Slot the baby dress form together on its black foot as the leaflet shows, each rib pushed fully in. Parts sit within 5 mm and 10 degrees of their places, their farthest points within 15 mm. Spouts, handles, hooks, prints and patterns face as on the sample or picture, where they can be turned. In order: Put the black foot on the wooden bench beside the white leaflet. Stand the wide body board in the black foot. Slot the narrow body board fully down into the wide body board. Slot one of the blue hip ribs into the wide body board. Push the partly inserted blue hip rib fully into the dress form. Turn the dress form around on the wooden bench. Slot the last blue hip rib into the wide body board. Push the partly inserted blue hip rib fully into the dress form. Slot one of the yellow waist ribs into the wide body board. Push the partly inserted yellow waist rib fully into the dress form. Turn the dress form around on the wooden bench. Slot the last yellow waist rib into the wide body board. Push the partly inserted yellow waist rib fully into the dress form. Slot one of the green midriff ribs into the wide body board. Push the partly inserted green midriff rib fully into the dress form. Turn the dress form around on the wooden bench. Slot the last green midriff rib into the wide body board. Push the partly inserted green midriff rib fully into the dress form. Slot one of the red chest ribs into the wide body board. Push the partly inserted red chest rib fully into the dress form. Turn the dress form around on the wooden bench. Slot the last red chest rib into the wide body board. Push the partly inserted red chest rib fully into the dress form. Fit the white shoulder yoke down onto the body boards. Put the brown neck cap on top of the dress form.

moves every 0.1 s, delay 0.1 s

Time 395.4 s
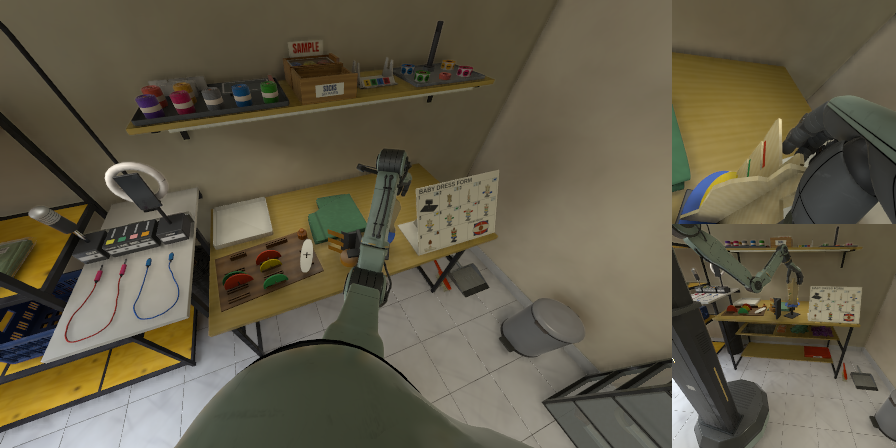C548 R552644411501600500552499586089t519502648i527610650m505610650r484611646e520636315 E489548

R502499499500487500500
R502499499500484500500
R502499499500483500500
R501499499500482500500t494500500i502500501
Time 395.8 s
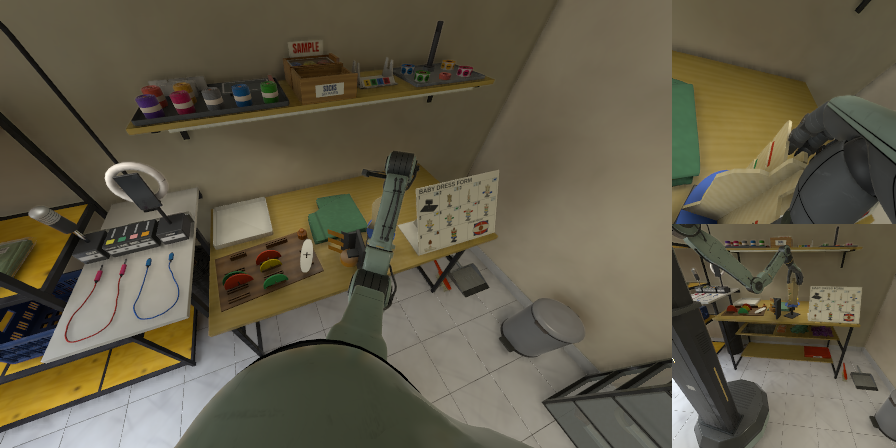C548 R553644411501600500533500595090t528501649i524611649m505610650r484611646e524636314 E489548

R501500500500481501500t489500500
R501500500500481501500t487500500
R501500499500481500500t488500499i504498500
R500500498500482500500t487501499
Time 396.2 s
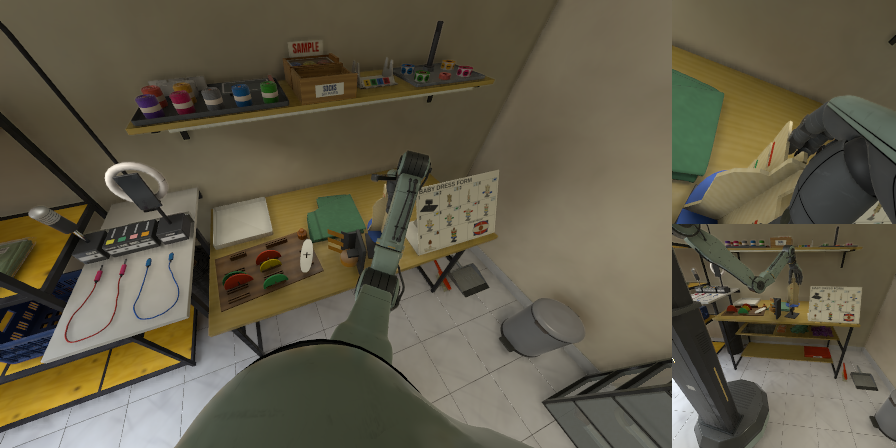C548 R553644411500600501508499600091t525501649i525612650m505610650r484611646e528634313 E489548

R500500499500485500500t487501499i505498500
R501500499500490500500t487500499i505497501
R500500499500503500500t488500499i505497501
R500498499500515500500t488500499
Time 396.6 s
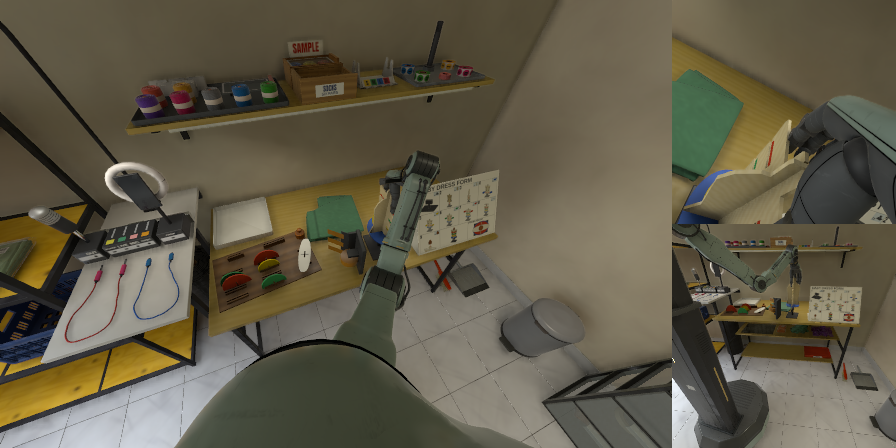C548 R553644410500600501500499600089t518502649i528612650m505610650r484611646e529634313 E489548

R499489499499513500500i503497501
R500479499t497500499i500499500
R501475500t506500500i498501499
R501475500t509499501i497502499
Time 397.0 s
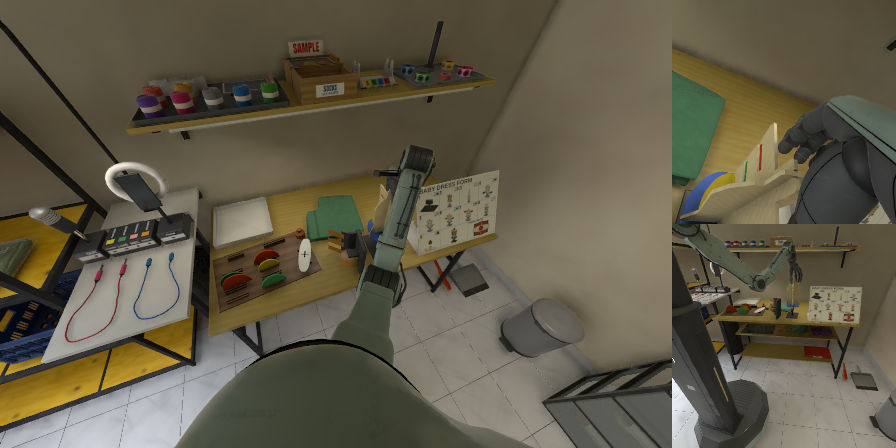C548 R553637410500600500512500599088t511502648i530609650m505610650r484611646e529631316 E489548

R500476500
R499477500
R499485500
hold
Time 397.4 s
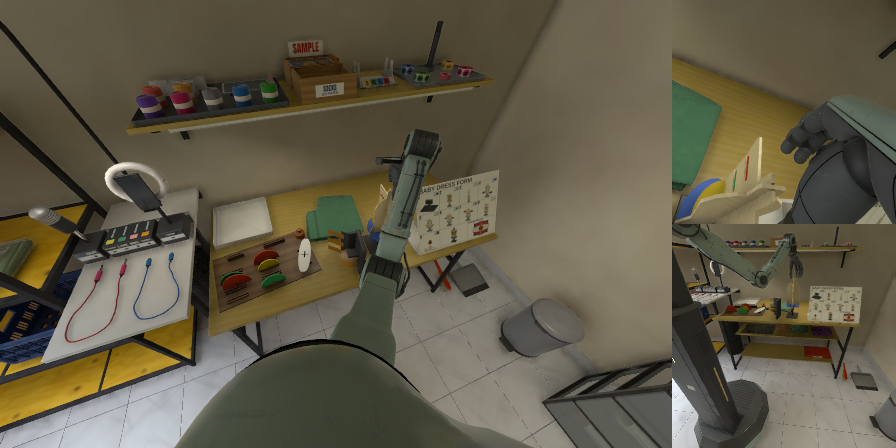C548 R553628410500600500512500599090t519501649i528611650m505610650r484611646e530627319 E489548

hold
hold
hold
Rt501499500i500502501m500501500r500499500
Rt501494500i501507501m501505500r500480497
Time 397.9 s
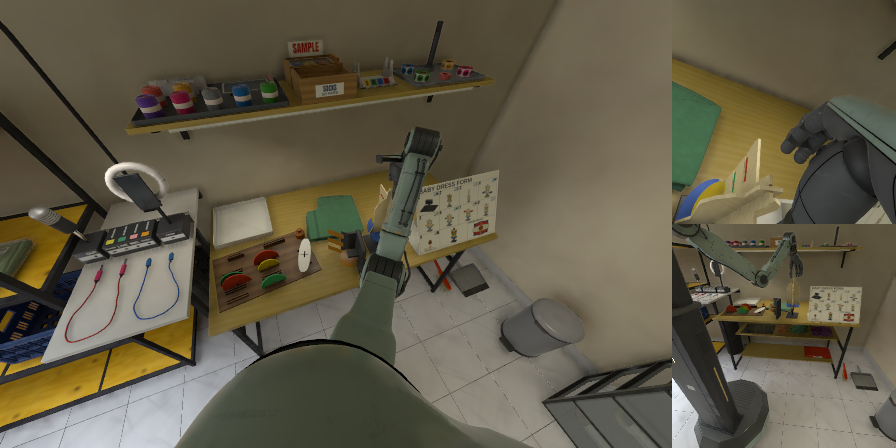C548 R553628410500600500512500599091t519501649i528612650m505610650r484611646e530626319 E489548

Rt501489499i502510500m502510500r501454479
Rt500488499i503508500m502513500r502443451
Ri502505499m502510500r502462444
Ri501504499m501506500r502484462
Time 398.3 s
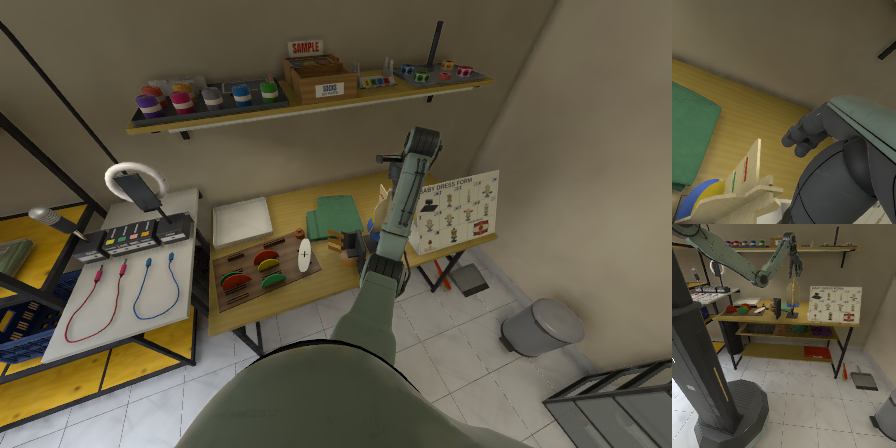C548 R553628410500600500512500599115t519488648i530622650m508624650r485551600e530627319 E489548

Rt500499500
Rr500499492
Rr500500494
R498500500t500503501i500496501m500498500
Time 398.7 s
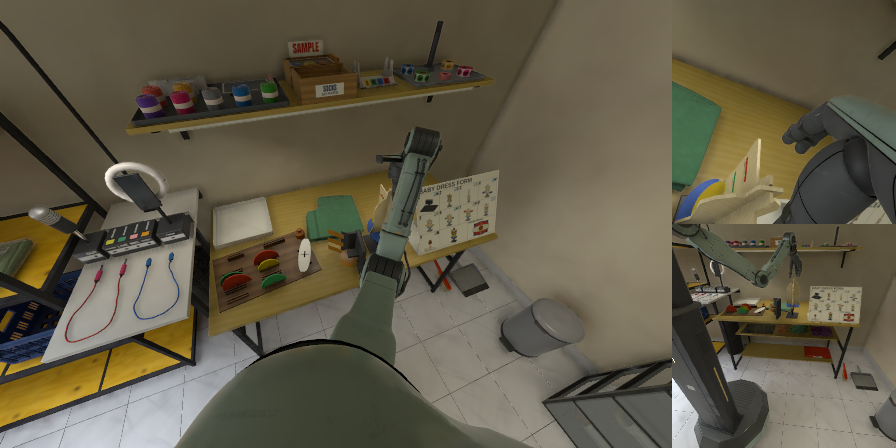C548 R553628410500600500512500599115t519487647i531625649m508626650r486548581e530627319 E489548

R487502498502498500500t500506501i500492501m500495500
R473505495503497500500t500509501i500489501m500492500
R460509493504495501500t500510500i500489500m500490500
R452511492505494501500t500510500i500490500m500489500
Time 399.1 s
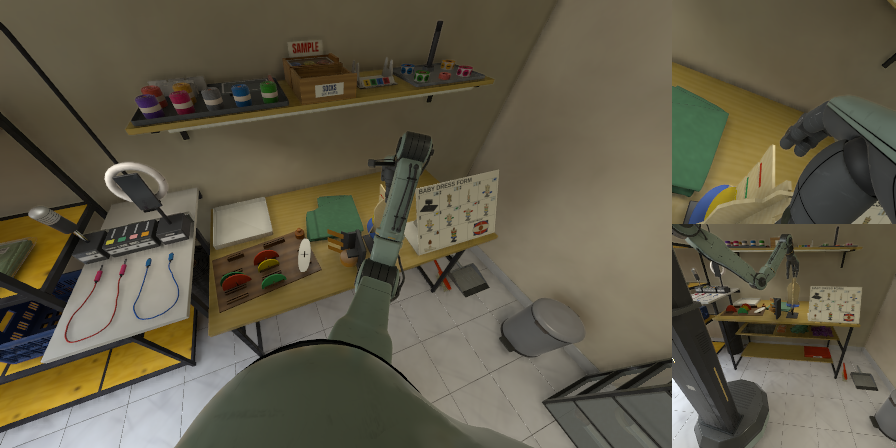C548 R543630409500600505507495600100t519496649i530613650m508618650r486548580e525632316 E489548

R448514490505494500500t500510500i500490500m500489500
R447515489505493501500t500511500i500490500m500489500
R447515489505493501500t500511500i500489500m500489500
R447515489505493501500t500511500i500490500m500489500
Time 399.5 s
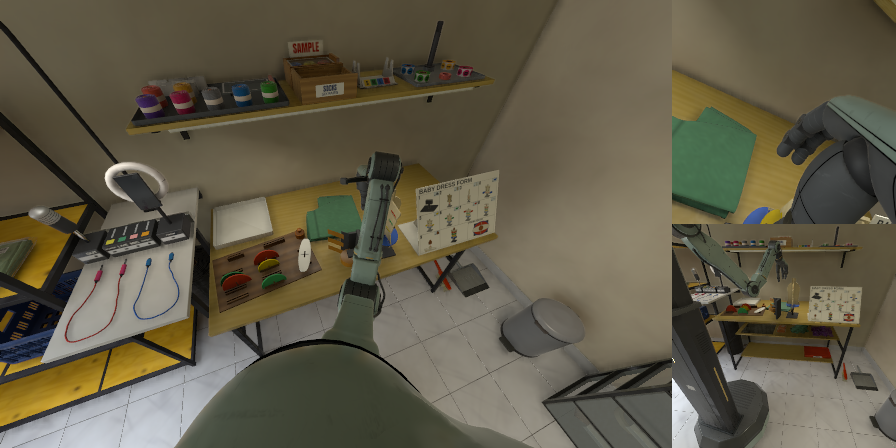C548 R520636404499599513497487599073t519509649i530600650m508604650r486548580e513644308 E489548

R447516488505493501500t500511500i500489500m500489500
R448517487505494502500t500510500i500489500m500489500
R448517487505494502500t500509500i500489500m500489500
R448516486505493501500t500509500i500489500m500489500
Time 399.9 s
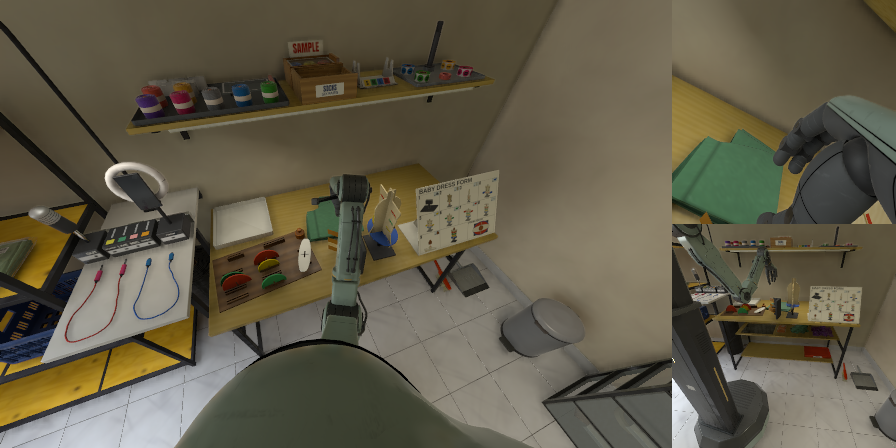C548 R496643399496598521488479597047t519522649i530586650m508590650r486548580e503653297 E489548

R449516486505493501500t500509500i500489500m500489500
R449516486504493502500t500510500i500494500m500489500
R449516485504493502500t500510500i500494500m500493500
R449517484505494502500t500509500i500496500m500495500
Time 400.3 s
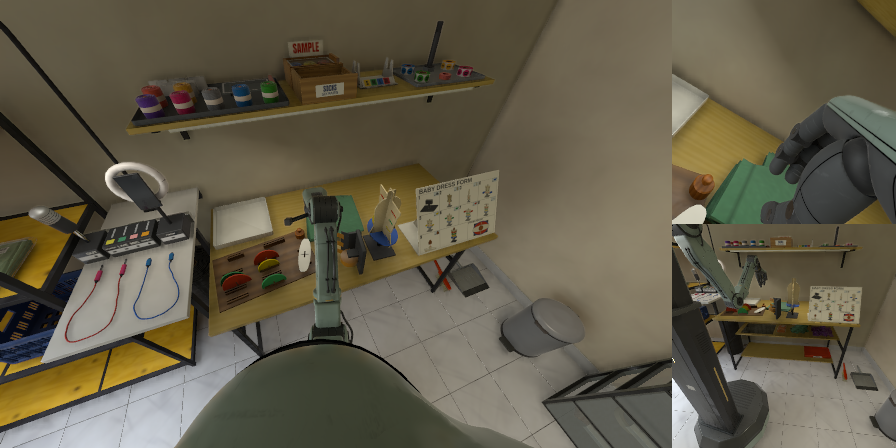C548 R473650393492596527479472594024t519533649i530576650m508576650r486548580e495659286 E489548

R450517483506494502500t500504500m500496500
R450518483505493502500t500500499i500498500m500499500
R451519483505493502500t500504499i500497499m500497499r500500499
R452521483505493501500t500501500i500499500m500499500r500500499
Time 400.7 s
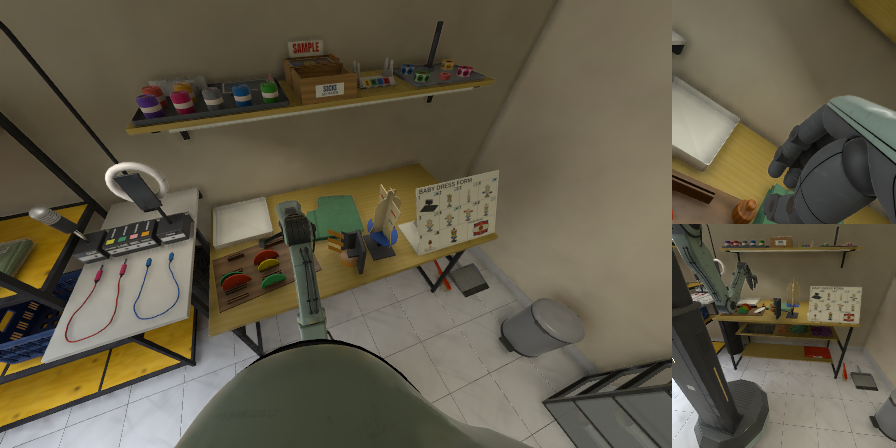C548 R451658386487593533471464589016t519538648i530572650m508573650r486548580e491664273 E489548

R454523483505493501500t500501500i500499499
R459525485504494502500t501504499i500498499m500497499r500500498
R469525488503495502500t500501500i500501500m501500500r500500501
R480522492502497501500m500501500r500500501
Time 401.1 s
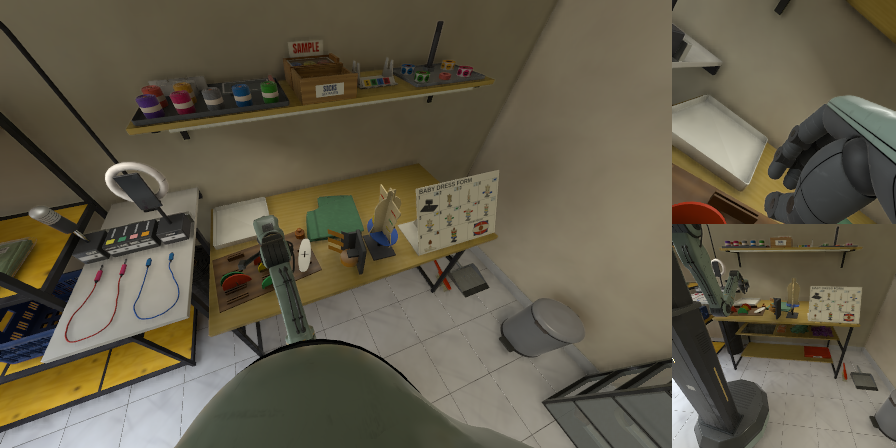C548 R433668380483591538463459583010t520541648i530571649m508571649r486548578e490666264 E489548

R490513496
hold
hold
hold
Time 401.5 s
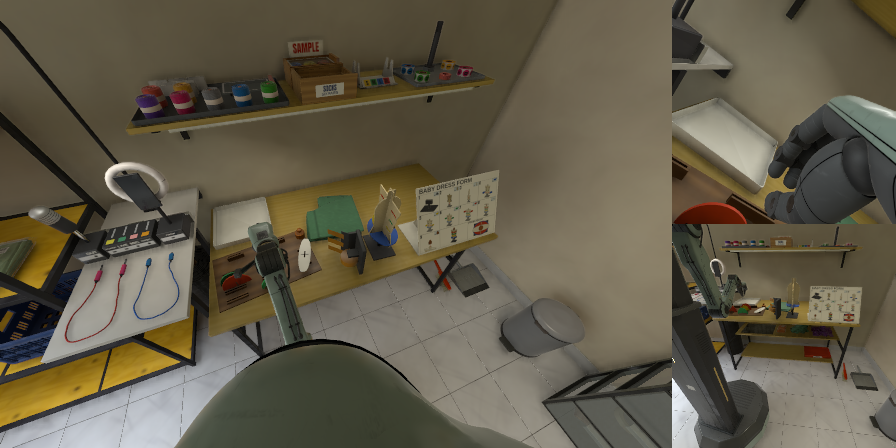C548 R431672379482591538463458583013t520540648i530573650m508573650r486548580e490667262 E489548

R501502500
R500509500e501509499
R500517500e500518500
R500523500e501522499
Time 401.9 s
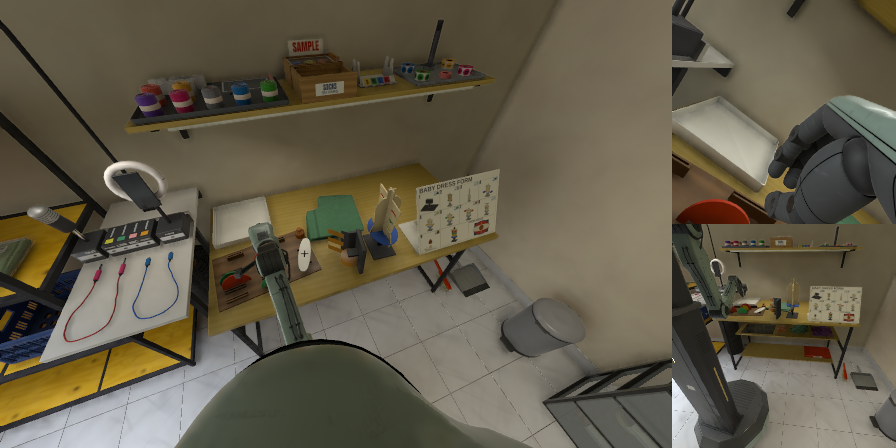C548 R431672379482591538463458583013t520540648i530573650m508573650r486548580e490667262 E489548

R500525501e501521498
R500523500e501520498
R500519500e501520499
R500517500e500520500
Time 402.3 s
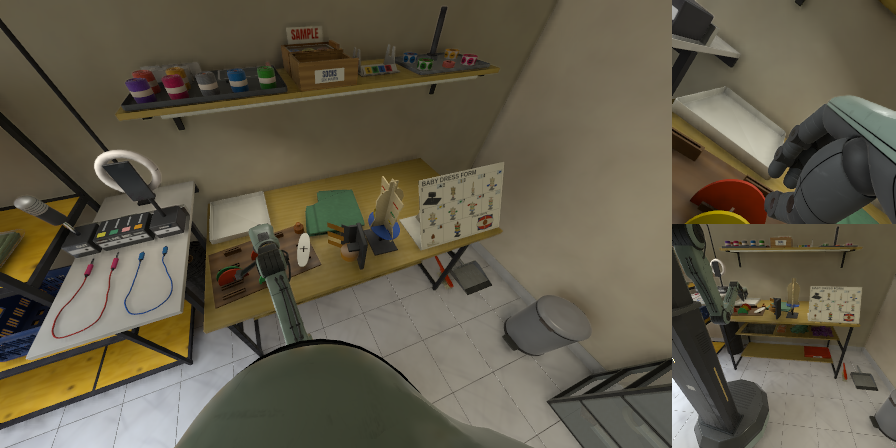C548 R431674379482591538463458583013t520540648i530573650m508573650r486548580e490667262 E489548

R500513500e499519502
hold
hold
hold
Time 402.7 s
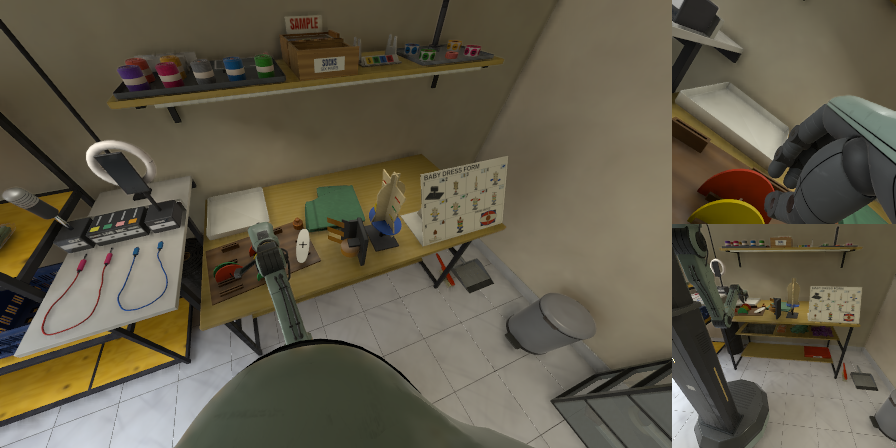C548 R431672379482591538463458583013t520540648i530573650m508573650r486548580e490667262 E489548

hold
hold
hold
hold
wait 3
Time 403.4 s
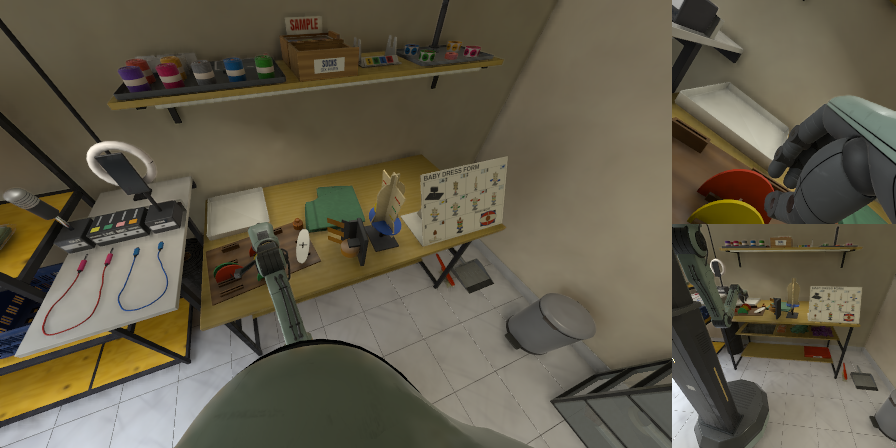C548 R431672379482591538463458583013t520540648i530573650m508573650r486548580e490667262 E489548

R498497499503499502500t500499500i500501500m500501500
R496495498506498503500
R496500499507498503500
R496505501506499502500
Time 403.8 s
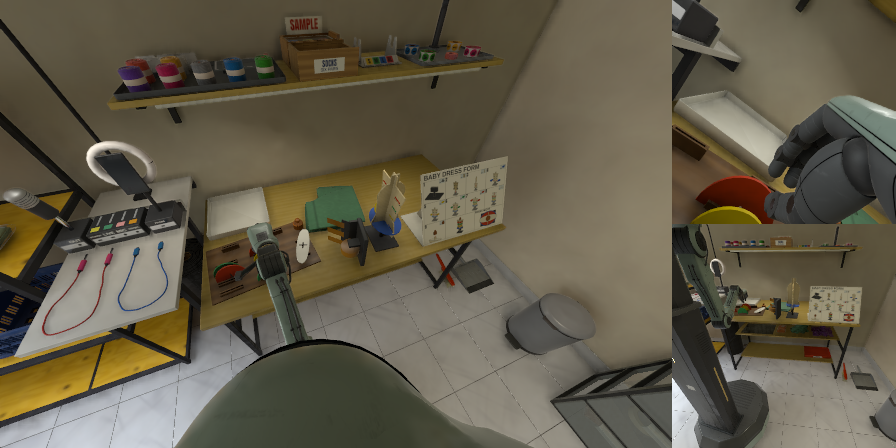C548 R429671379478587544462451579015t519539648i530573650m508574650r486548580e491667259 E489548

R497506501503499501500
hold
R500500500
hold
R500501499
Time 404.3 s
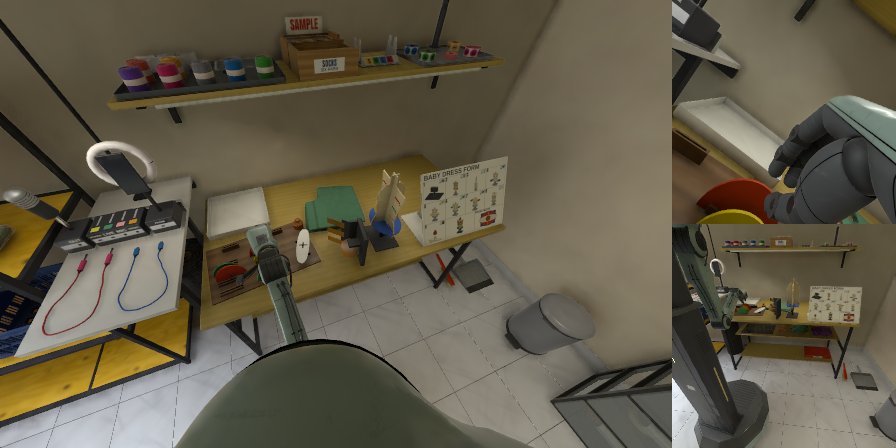C548 R428672379477586546462449577015t519539648i530573650m508574650r486548580e492668258 E489548

R500509499
R500518499
R500524499499501500500
R500524499
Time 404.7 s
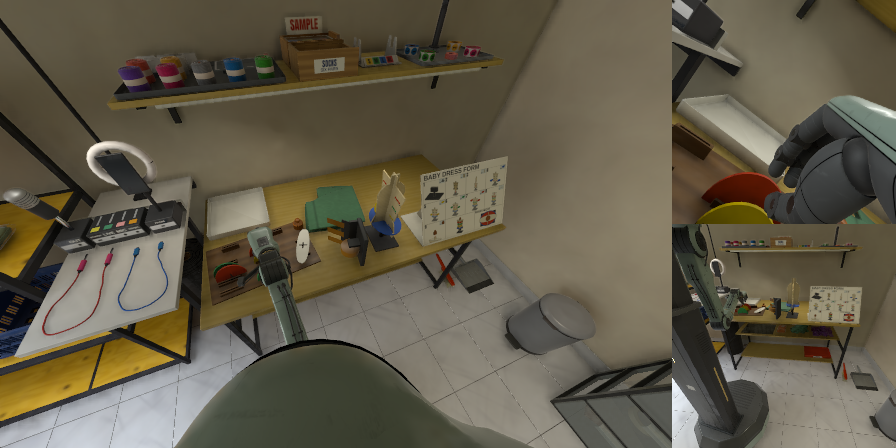C548 R428678378477586546462449577015t519539648i530573650m508574650r486548580e492668256 E489548

R500521500
R500516501499500500500t500501500i500498500m500498500
R499508502493500497500t500504500i500495500m500495500
R499501503488500494500
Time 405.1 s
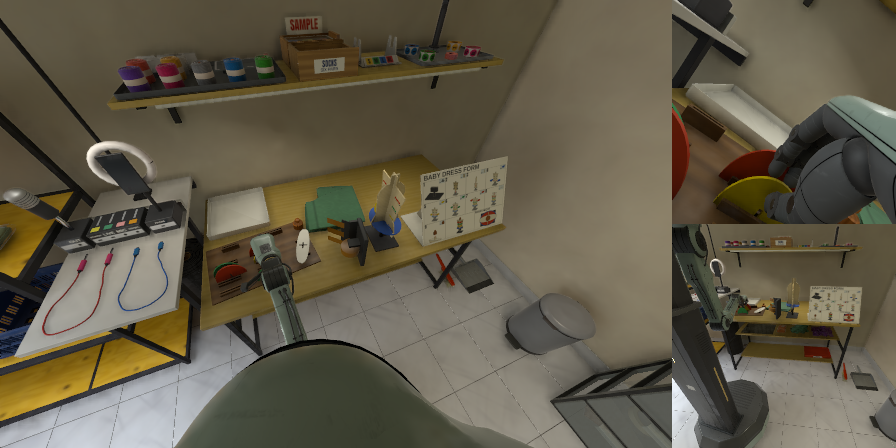C548 R428686378478587544463451579014t519539648i531573650m508573650r486548580e492668257 E489548

R499498502491500495500t500504500i500495500m500495500
Rt500504500i500495500m500495500
R499497500496500498500i500495500m500495500
R499494502492500496500t500499500i500495500m500495500
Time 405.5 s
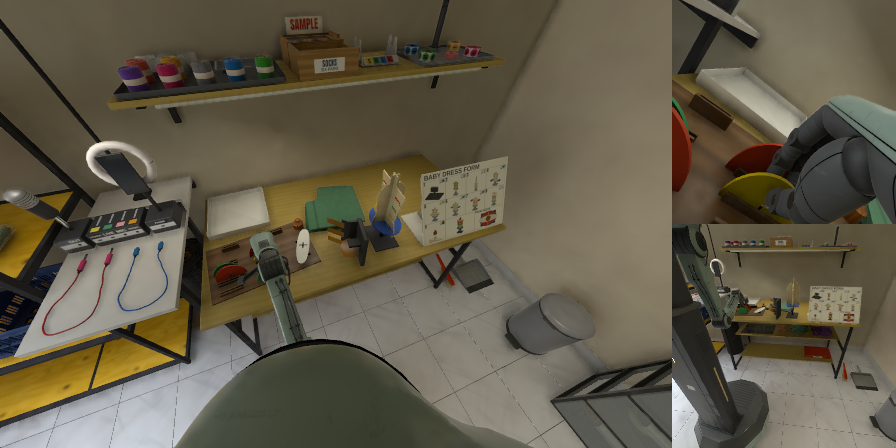C548 R428686378483593534460463584003t520544649i531566650m508567650r486548580e489667262 E489548

R499493503490500495500t501506498i499497498m500497498
R499494503489500494500t502520493i498492496m499493495r500500497
R498493503489500494500t504532487i497488494m499489493r500500496
R498491503489500494500t504532486i497486494m499487493
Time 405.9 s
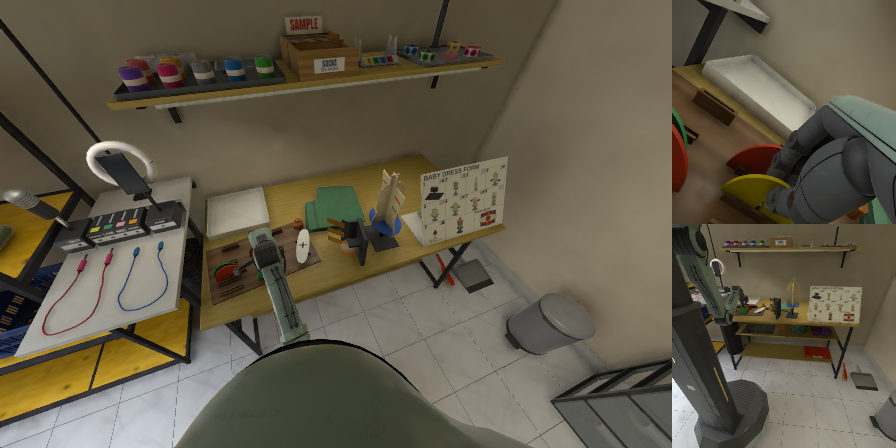C548 R428684379491598519458479588000t520546648i530564649m508565649r486548578e485664272 E489548

R499489503489500495500t504531486i497485494m499486493r500500497
R499487503489500495500i497484493r500500497
R499481502r500500497
R500477500498500499500m499485492r500501497
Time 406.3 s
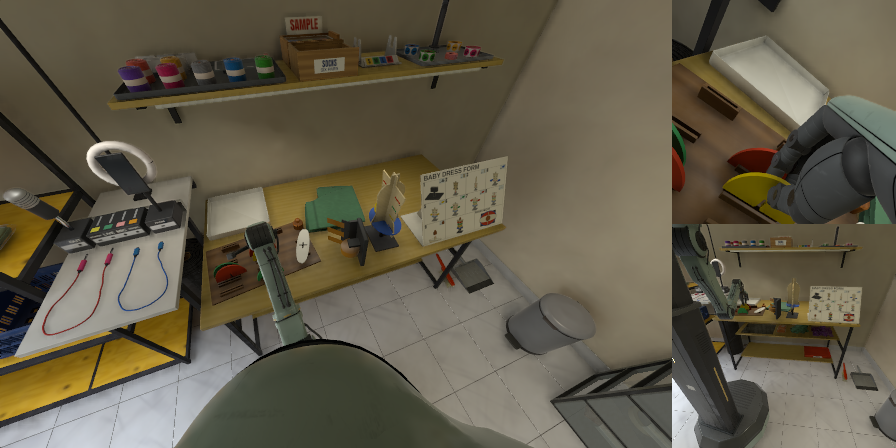C548 R428678380498600504457496590000t520547648i531564650m507565649r487548574e479659283 E489548

R500484499r500501497
hold
R500500500r500501497
hold
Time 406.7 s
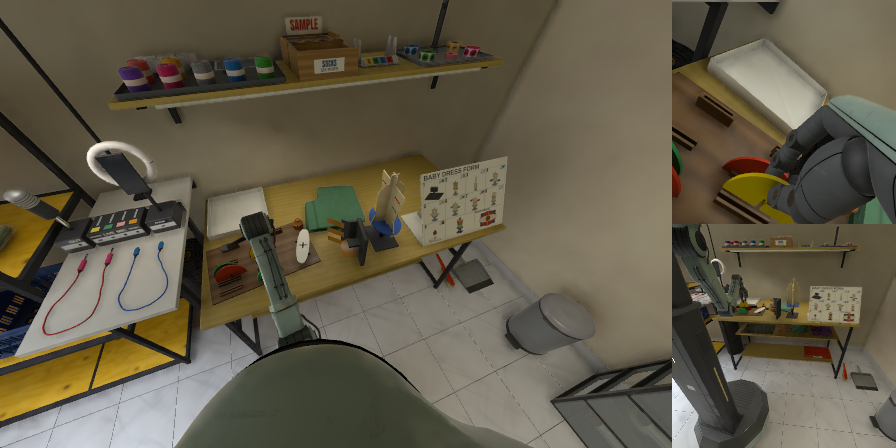C548 R428673380498600503457496590000t520547648i532564650m506564649r486549571e479658284 E489548

hold
R500499500r500501498e499502502
Re498505504
R500499500e498508505
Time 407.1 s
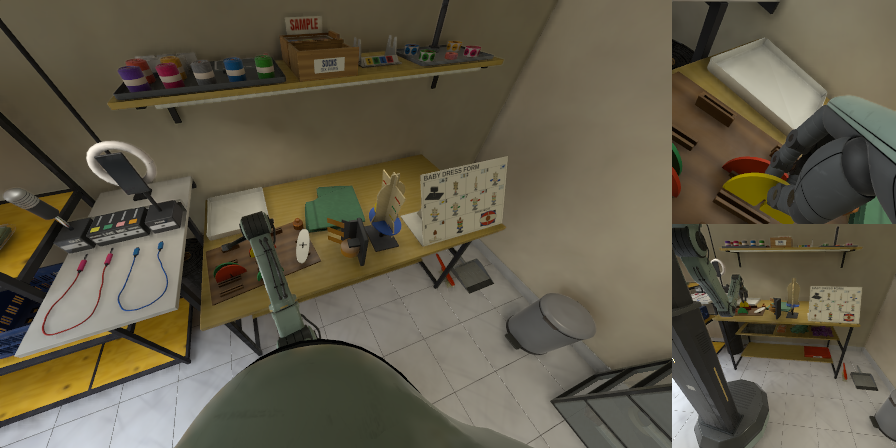C548 R428672380498600503457496590000t520547648i532564650m506564649r486551568e478658285 E489548

Re497510507
Re496512508
Re496513509
R500500500e496513509
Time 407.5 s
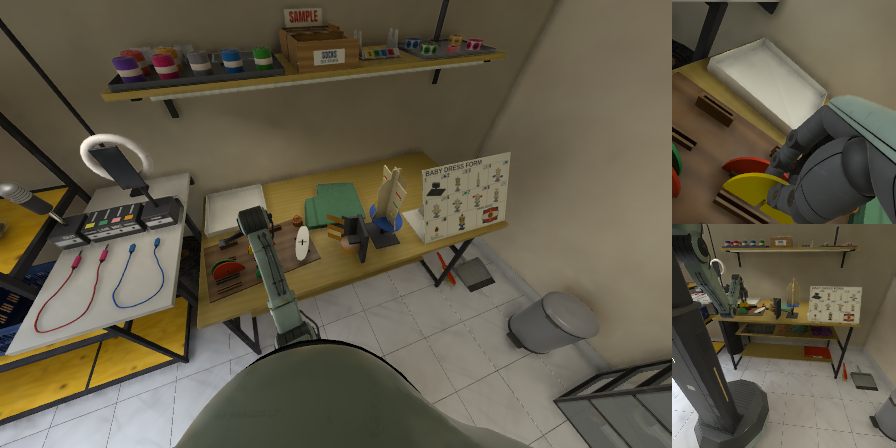C548 R428666379498600503457496590000t520547648i532564650m506564649r486551567e477657288 E489548

Re496511508
Re497509507
R500500500e498507505
Re499504503
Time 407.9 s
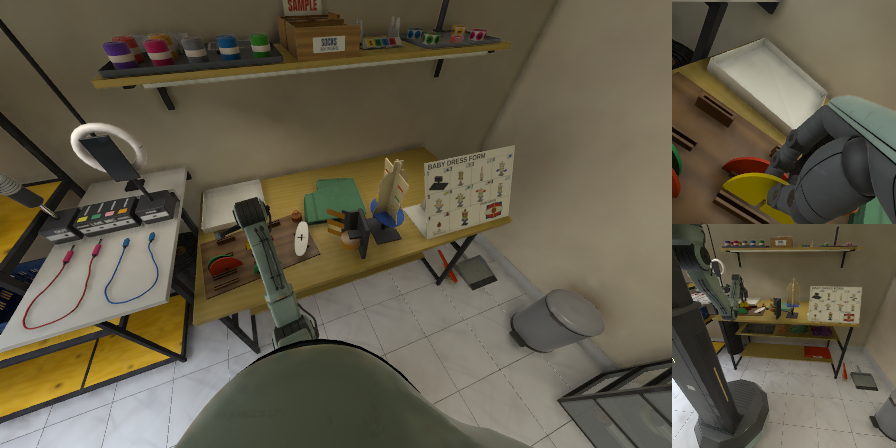C548 R428659380498600503457496590000t520547648i532564650m506564649r486551567e476654291 E489548

hold
hold
R507490499502499501500
R516478498505499503500
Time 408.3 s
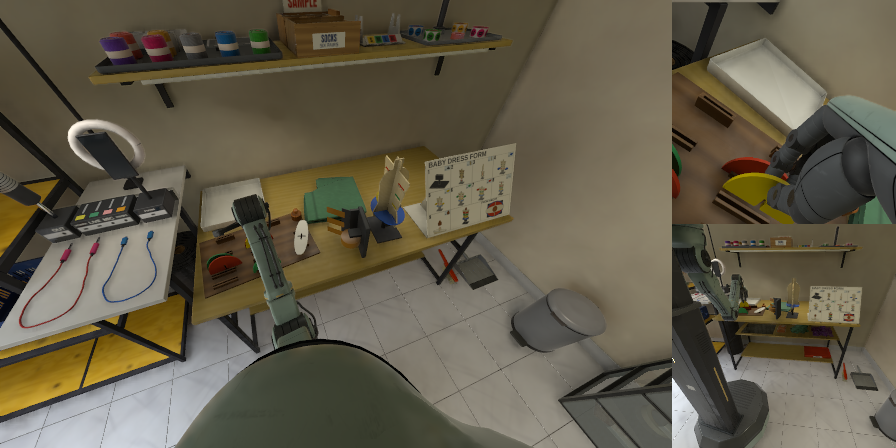C548 R428657380498600504457496590000t520547648i532564650m506564649r486551567e476654291 E489548

R528469497509499506500
R538467497513498508500
R545468495515498509500
R548470494515499509500
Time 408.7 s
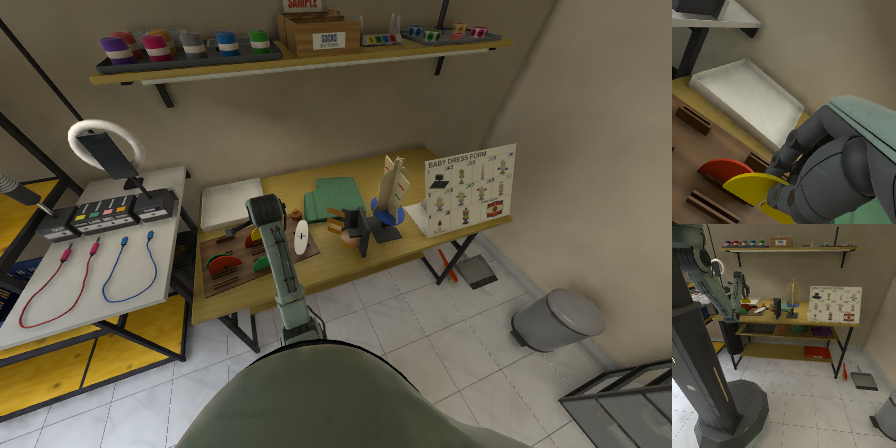C548 R441644379488597520456477587000t520547648i532564650m506564649r486551567e486658287 E489548

R549473493515499508500t503531486i495483493r500501500
R550476493515500508500
R551478492514500507500
R552480491513501507500
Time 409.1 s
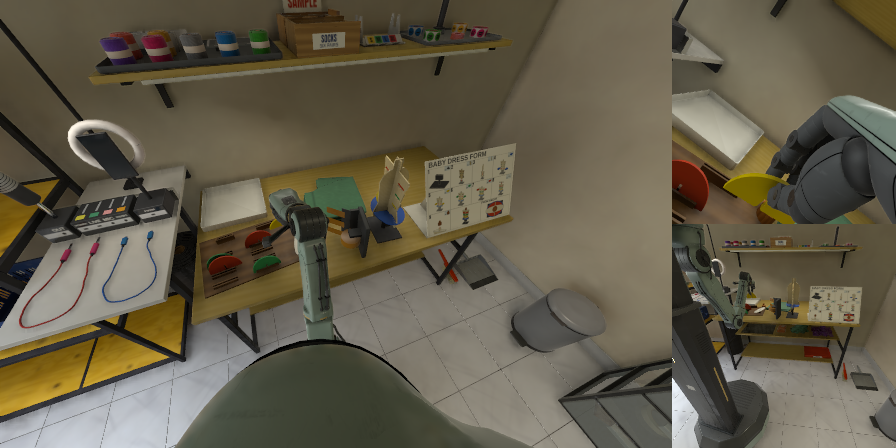C548 R465630376475587543460450577000t519546648i530564650m506564649r486552567e498663277 E489548

R553482491512502506500
R554486491511503505500
R554490491510503505500
R555493491509503504500
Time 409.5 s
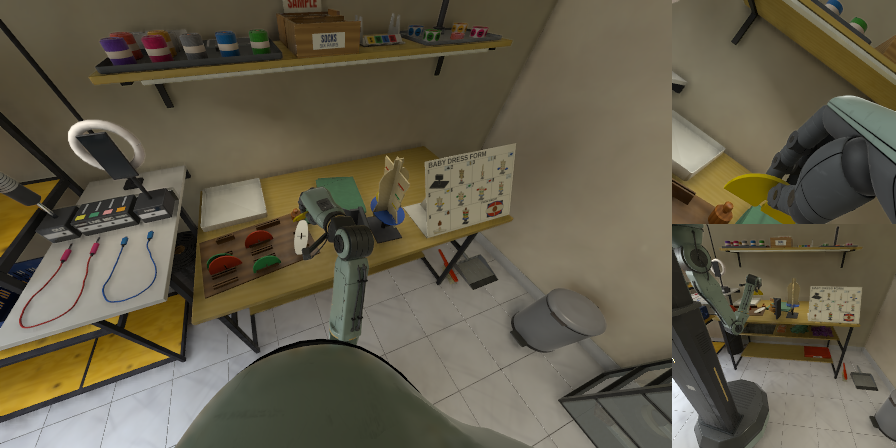C548 R485624373470577557467436569000t519546648i530564650m506564649r486552567e506666268 E489548

R555495492507504504500
R555497492506504504500
R556500493506504503500
R556502493506505502500
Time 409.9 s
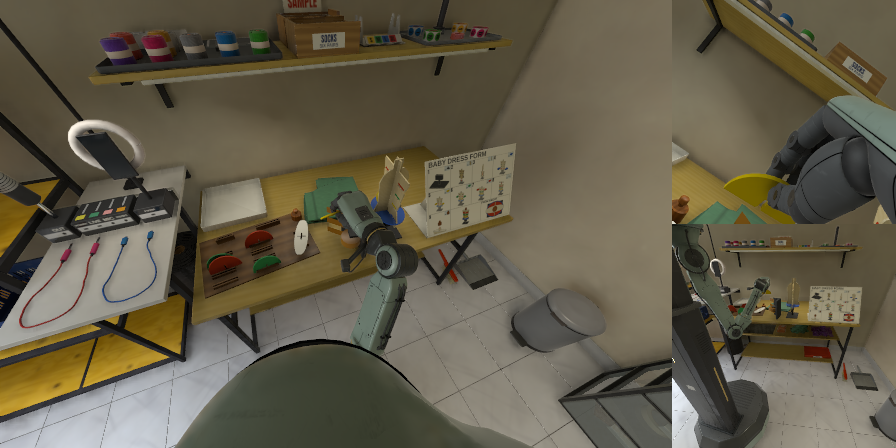C548 R509621370469568567474426563000t519546648i530564650m506564649r486552567e511667262 E489548

R556505493505505502500
R556507494504504502500
R555510496503504502500
R554514499503505502500
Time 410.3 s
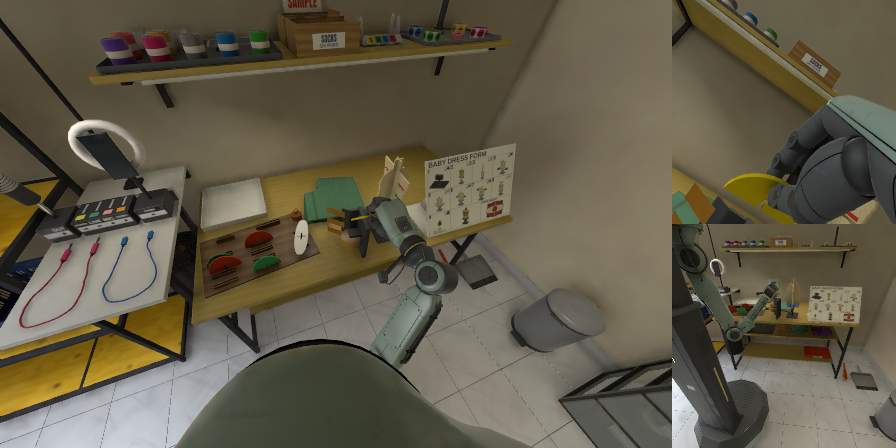C548 R534622367471561574480421558000t519546648i530564650m506564649r486552567e517666260 E489548

R551520504502505501500
R547524510502504500500
R537522523501503499500
R526518534500503499500
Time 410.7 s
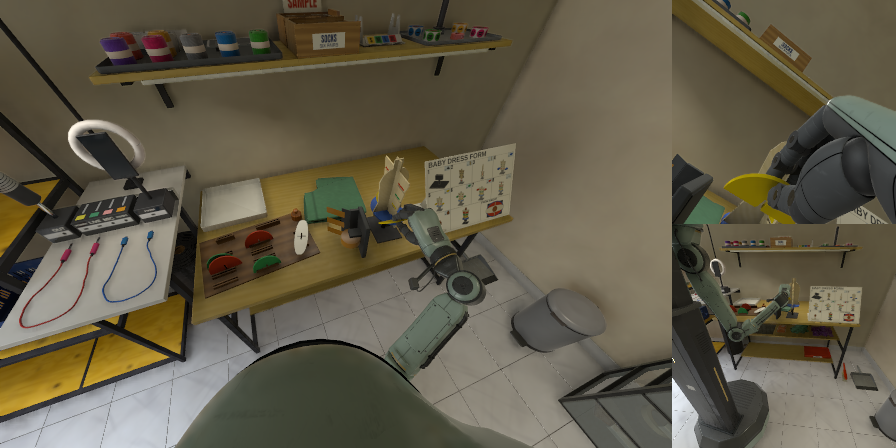C548 R555631370474558578485418556000t519546648i530564650m506564649r486552567e523664263 E489548

R514510536
R505503530
R500499517
Rt502531486i496483492m501487493
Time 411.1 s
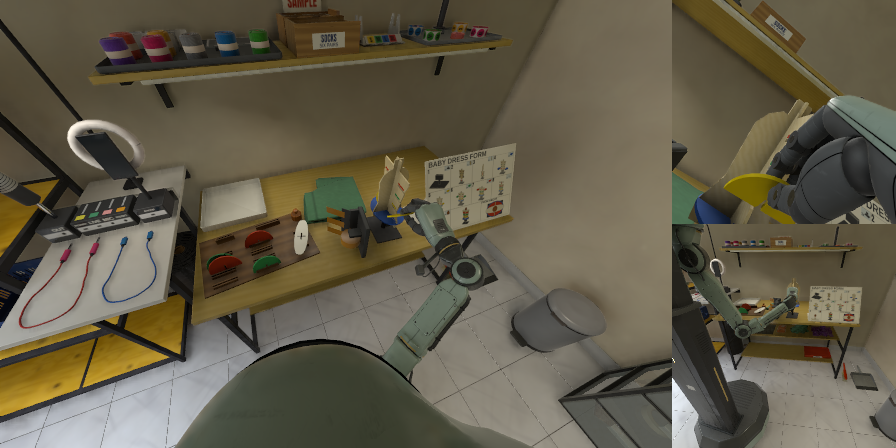C548 R561635383476558578486418556000t519546648i530564650m506564649r486552567e527661269 E489548

hold
hold
hold
hold
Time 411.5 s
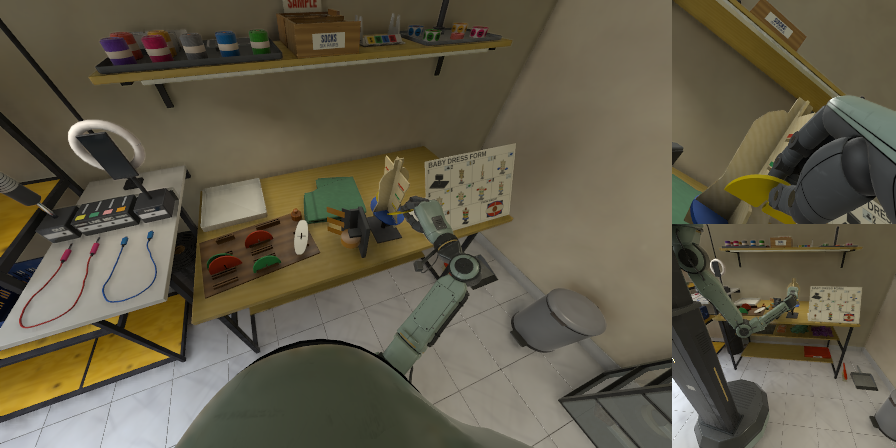C548 R561635384476558578486419556000t518547648i528564650m508565649r486552567e527661269 E489548

R498501502500500501500t504531486m499488494
R497502503500500503500
R497504505500500503500
R497505506
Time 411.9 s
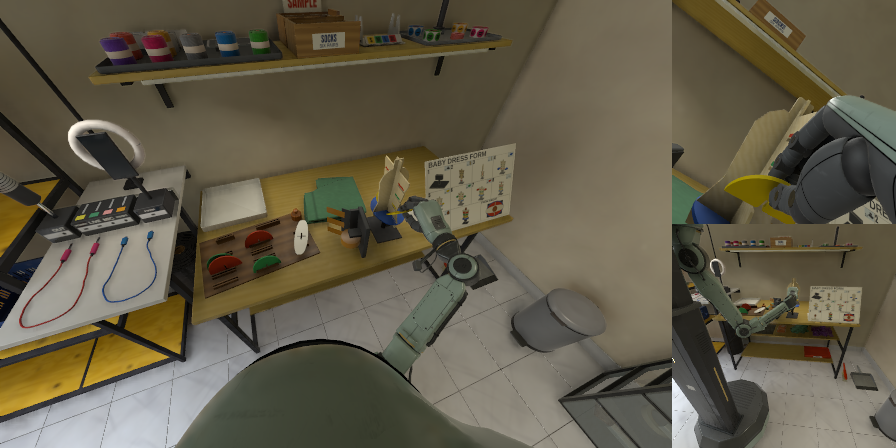C548 R560635385475557578488418556000t517547648i528563650m508565649r486552567e527662269 E489548

R497505507
R497506508
R497506509499500500500
R498504509
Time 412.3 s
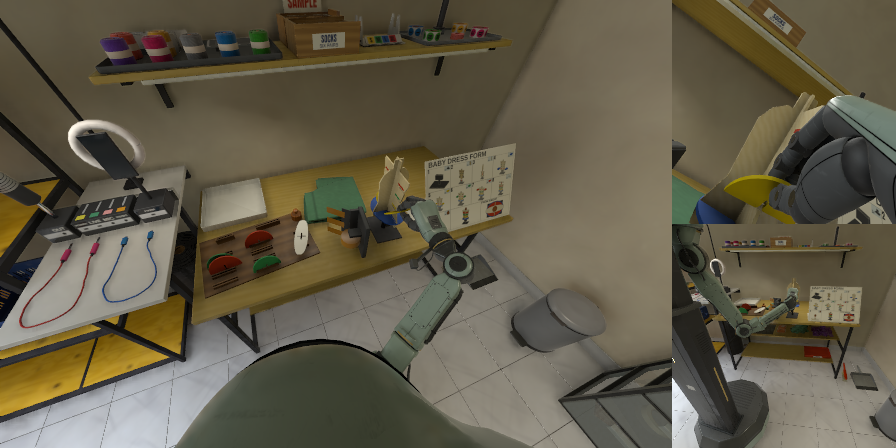C548 R559638388474557578488418556000t517547648i528563650m508565650r486552567e526661271 E489548

R499502506499500500500
R499502502
hold
hold
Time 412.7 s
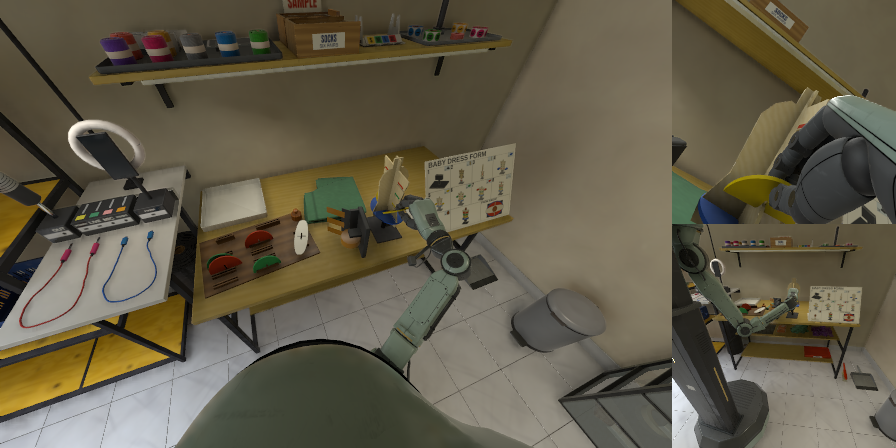C548 R558638390474558577488419557000t517547648i528563650m508565650r486552567e526661271 E489548

R499502503
R498503505500501501500t505531486i499484493m499487493
R498504506500502501500
R498505506501502502500
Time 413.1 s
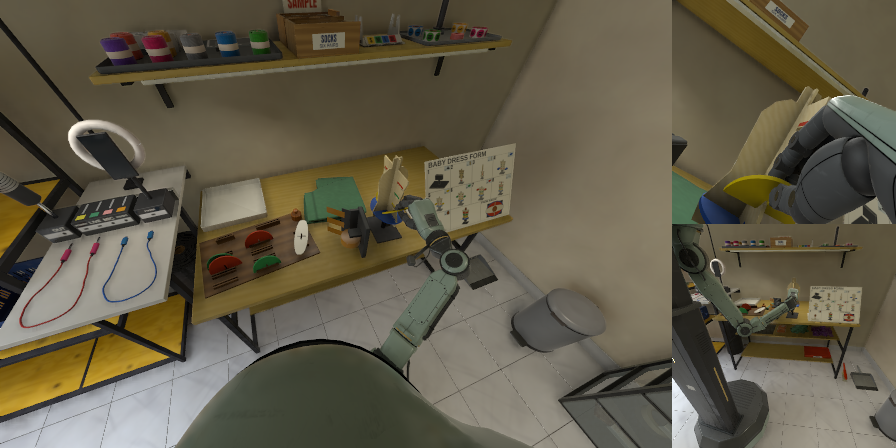C548 R558639391475558578490419557000t518547648i530563650m509565650r486552567e526661272 E489548

R498506504507501503500
R498507503513500504500
R499507501516500504500
R500509500517500504500
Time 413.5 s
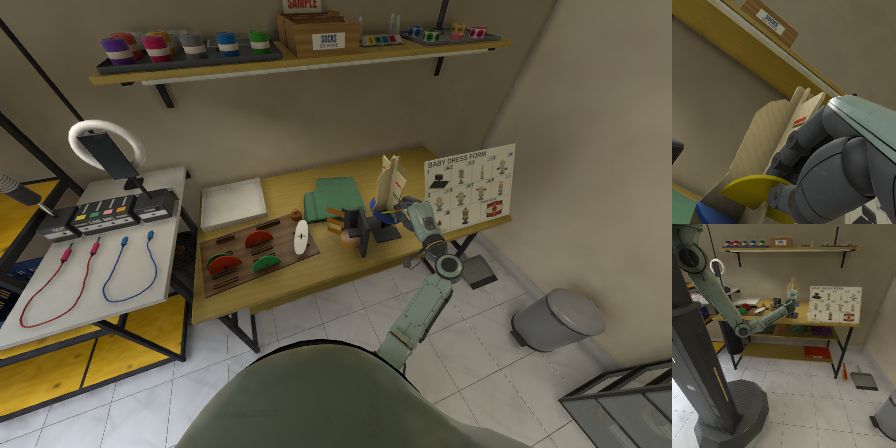C548 R557640392473546584494412546000t518547648i531563650m510565650r486552567e523663269 E489548

R500509500517500505500t505531486m497486493
R500510501517500505500
R500510501517500505500
R499510502517500505500t506530486m498484491
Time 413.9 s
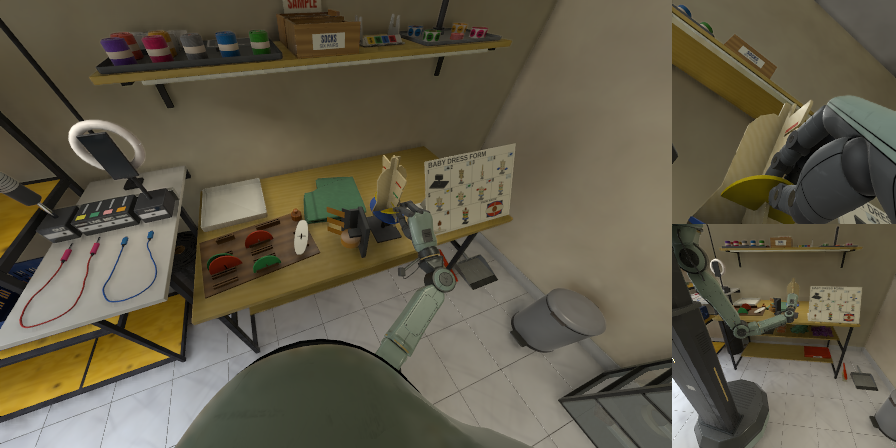C548 R558642391471521593501403522000t518547648i531563650m508566650r486552567e522663269 E489548

R499510502517500505500
R499510503517500505500
R500509503517500505500
R500508502516501505500
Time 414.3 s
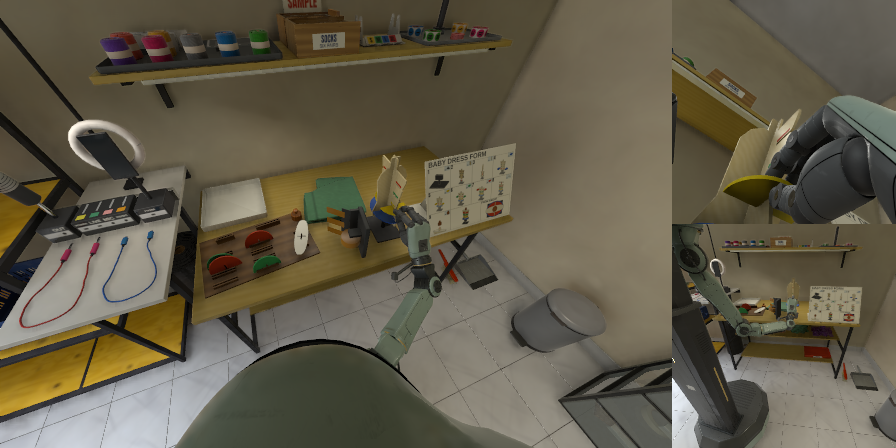C548 R557645391470494595508400497000t518547648i531563650m507566650r486552567e525660275 E489548

R500508501510501503500
R500508500
R501503497497500499500t507529487i496483492
R502497495495500499500
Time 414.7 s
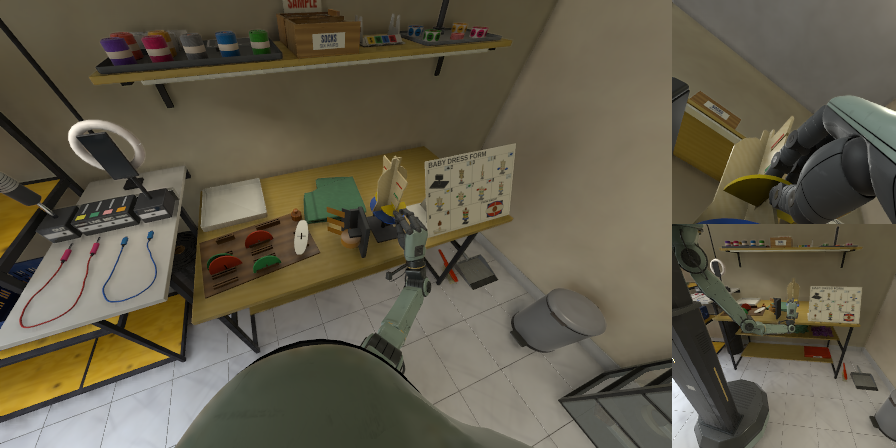C548 R558647391471483594511402486000t518548647i531564650m507566650r486552567e526659278 E489548

R501497495496500499500
R501498497
hold
hold
